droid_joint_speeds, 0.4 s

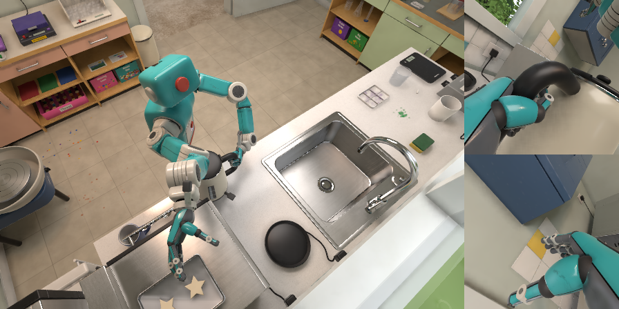R joints 123 28 22 48 117 61 -93, 286 -530 598, 80 -60 -1, -60 -79 -11, 63, tips 10 -8 81, 14 70 82, 3 70 83, -8 70 80, -19 69 68. L joints 82 11 -121 78 -139 -58 -58, 252 -122 186, -82 -56 10, -57 80 -17, 0, tips 23 -43 67, 13 -25 48, 4 -23 47, -6 -21 44, -14 -20 43. Torso joints 474. Camera 350 -578 1065, -8 49 -87, 99 17 1

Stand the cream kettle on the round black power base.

[0.00, 0.00, 0.00, 0.00, 0.00, 0.00, 0.00, 0.00, 0.000, 0.000, 0.000, 0.000, 0.000, 0.000, 0.000, 0.000, 0.000, 0.000, 0.000, 0.000, 0.000, 0.000, 0.000, -0.13, 0.57, 0.22, 0.61, 0.28, 0.51, -0.55, 1.00, 0.000, 0.000, 0.000, 0.000, 0.000, 0.000, 0.000, 0.000, 0.000, 0.000, 0.000, 0.000, -0.001, 0.001, -0.002, 0.000]
